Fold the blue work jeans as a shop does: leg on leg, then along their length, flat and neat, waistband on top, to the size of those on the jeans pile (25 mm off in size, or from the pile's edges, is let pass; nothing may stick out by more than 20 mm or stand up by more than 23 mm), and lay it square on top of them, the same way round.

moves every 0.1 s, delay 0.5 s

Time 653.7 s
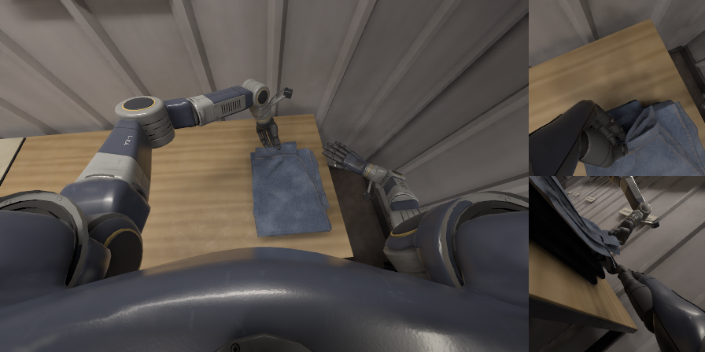C566 R580681345455573552429436528029t556603575i526641600m504653602r482645598l460623585e594615262 L514650348538567436509428431002t515466625i523448626m504450627r487453622l473452609e435578315 E500566

hold
hold
hold
L499496498
L500493496e499494502
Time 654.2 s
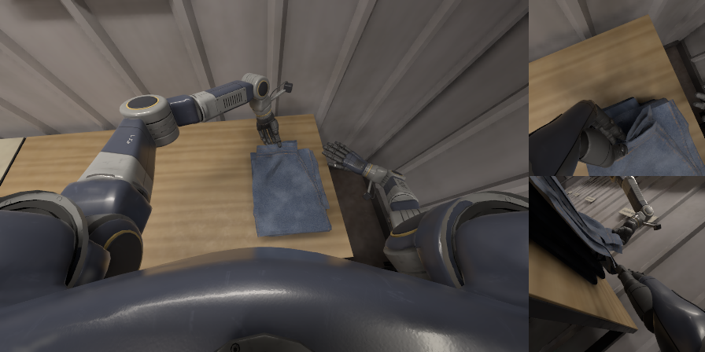C566 R580681345455573552429436528029t556603575i526641600m504653602r482645598l460623585e594615262 L514648349538563433508425434002t515467626i522449626m504450627r487453622l473452609e437578315 E500566

L500490494499499500500
L500488493498500500500
L500485492
L501484490499500500500
L501484490i498511496
L501484490
L500484489
L501485489
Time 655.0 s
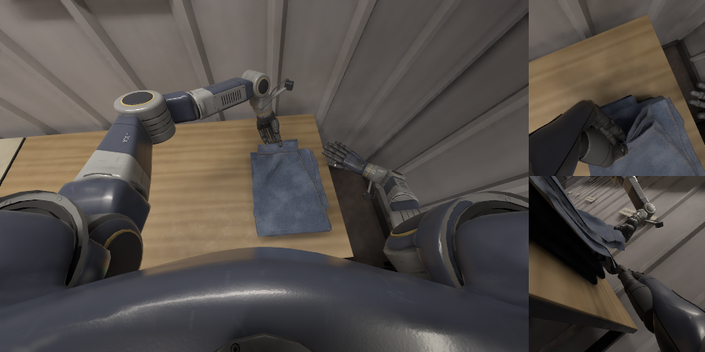C566 R580681345455573552429436528029t556603575i526641600m504653602r482645598l460623585e594615262 L515642346538562432508424436002t515467626i522449626m504450627r487453622l473452609e435575316 E500566

L501485489e496491501
L500485489
L500485489
L501484489
L500484489
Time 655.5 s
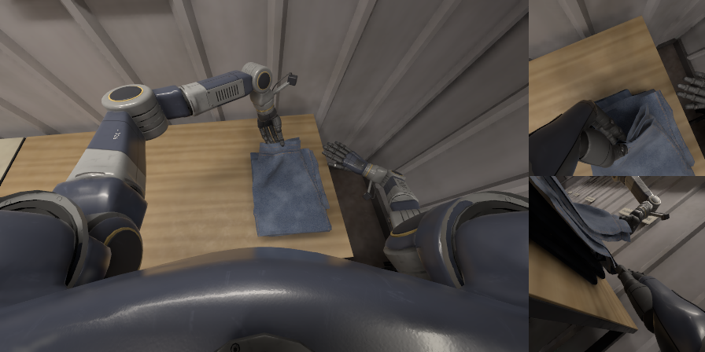C566 R580681345455573552429436528029t556603575i526641600m504653602r482645598l460623585e594615262 L516635341538562432509424436002t515467626i521449626m504450627r487452622l473452609e432572316 E500566

L500485489
L500484490
L500484490
L500486490e498491501
L500488491
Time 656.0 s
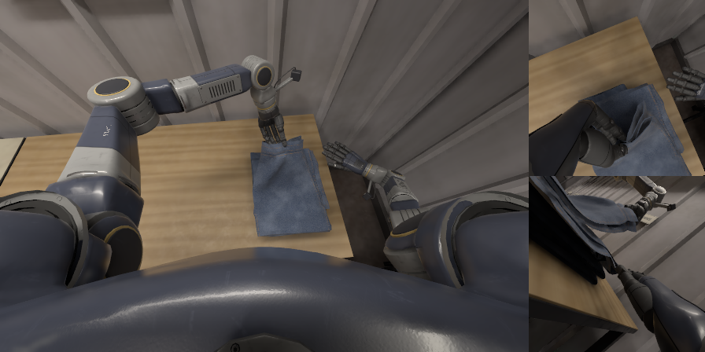C566 R580681345455573552429436528029t556603575i526641600m504653602r482645598l460623585e594615262 L517627335538562432509424436002t515467626i521449626m504450627r487452622l473452609e429568316 E500566

L500490493
L499492495
L499495497
L499498498
hold
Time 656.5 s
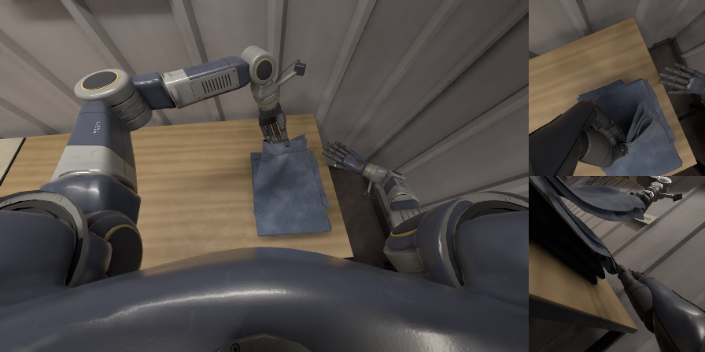C566 R580680345455573552429436528029t556603575i526641600m504653602r482645598l460623585e594615261 L517619330538562432508424436002t515467626i521449626m504450627r487452622l473452609e427563316 E500566

hold
hold
hold
hold
L498497498
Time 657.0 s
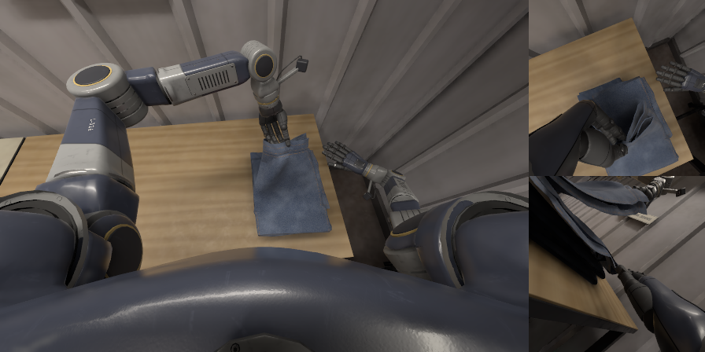C566 R580680345455573552429436528029t556603575i526641600m504653602r482645598l460623585e594615261 L518616328538562431508424436002t515467626i521449626m504450627r487452622l473452609e426562316 E500566

L498495496
L499492494
L499490492
L498489491
L498489490
L499488490
L499488490
L498488490
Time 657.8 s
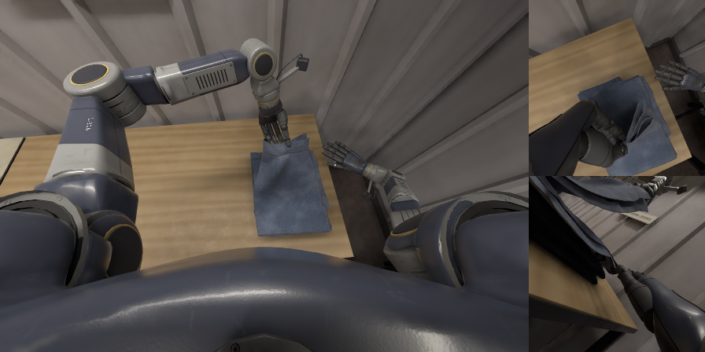C566 R580680345455573552429436528029t556603575i526641600m504653602r482645598l460623585e594615261 L517613326538562431508424436002t515467626i521449626m504450627r487452622l473452609e426561316 E500566

L498489490e496494499
L498490491e499493500
L499491491e499494500
L499492492
L499494494
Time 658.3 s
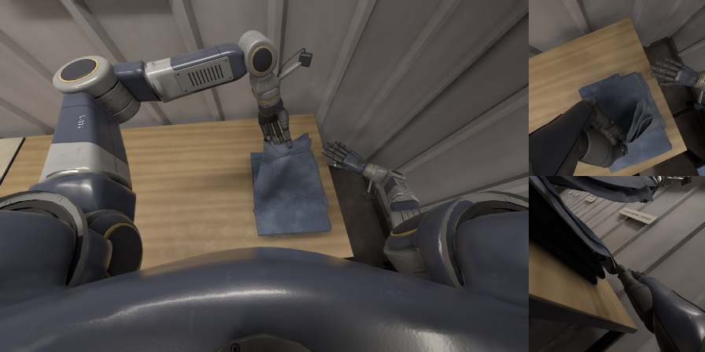C566 R580680345455573552429436528029t556603575i526641600m504653602r482645598l460623585e594615261 L517607321538562432509424436002t515467626i521449626m504450627r487452622l473452609e424559316 E500566

hold
hold
hold
hold
hold
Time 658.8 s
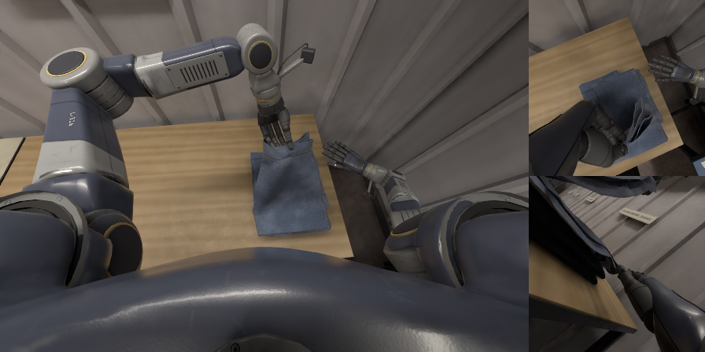C566 R580680345455573552429436528029t556603575i526641600m504653602r482645598l460623585e594615261 L517603317538562432509424436002t515467626i521449626m504450627r487452622l473452609e423556315 E500566

hold
R499498499
R498494501500499500500
R497488502499497499500
R495483503498495498500
R492480503497493497500
R488482503497491496500e510491503
R483486503497490496500e508491508
R477490501498490496500e503495507
